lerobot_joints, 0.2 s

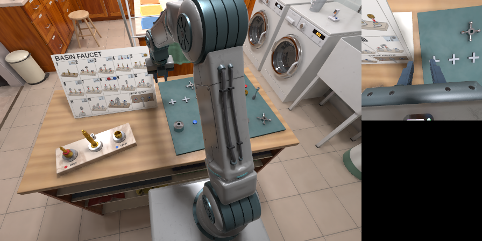R joints -8 29 5 96 -7 42 13, 627 110 164, 24 2 -97, 5 -100 0, 34. Torso joints 540. Base. Camera -4 136 682, 58 -11 -80, -19 -98 0
{"j1.pos": -7.9, "j2.pos": 28.5, "j3.pos": 5.1, "j4.pos": 95.8, "j5.pos": -6.6, "j6.pos": 42.4, "j7.pos": 13.4, "grip.pos": 31, "t1.pos": 539.9, "forward.pos": 0.0, "left.pos": 0.0, "turn_left.pos": 0.0}

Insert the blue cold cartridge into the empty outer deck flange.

{"j1.pos": -1.7, "j2.pos": 28.8, "j3.pos": 5.1, "j4.pos": 96.2, "j5.pos": -5.1, "j6.pos": 39.7, "j7.pos": 7.6, "grip.pos": 31, "t1.pos": 539.9, "forward.pos": 0.0, "left.pos": 0.0, "turn_left.pos": 0.0}
